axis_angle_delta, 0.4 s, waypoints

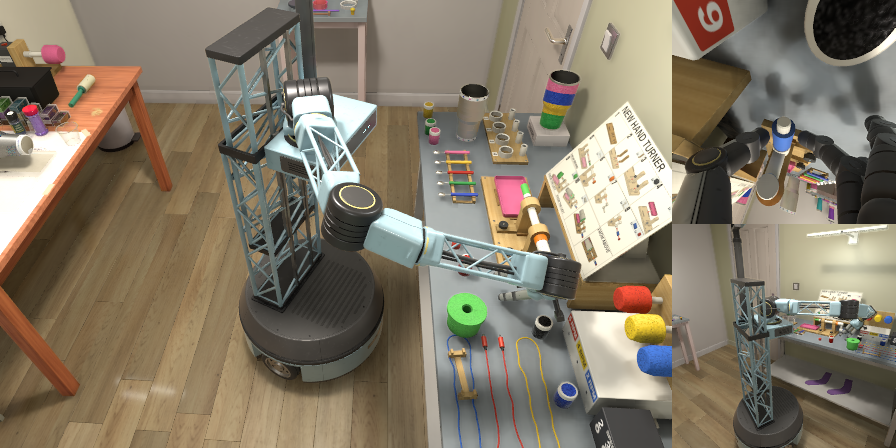R 807 -75 68, -5 64 -77, -87 -41 -28, 37, tips 0 -32 176, 30 109 169, 0 29 178, -30 111 167. Base. Camera 743 -1064 1132, -35 62 -70, 88 47 -3

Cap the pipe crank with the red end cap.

position: -7.6 -1.0 6.9; rotation: -0.89 -0.28 -0.34 0.3; gripper: 4.2; thumb: 0.0 -0.2 0.0; index: 0.0 1.5 -1.2; middle: 0.0 0.2 0.0; ring: 0.0 1.4 -1.0
base: 0.0 0.0 0.0
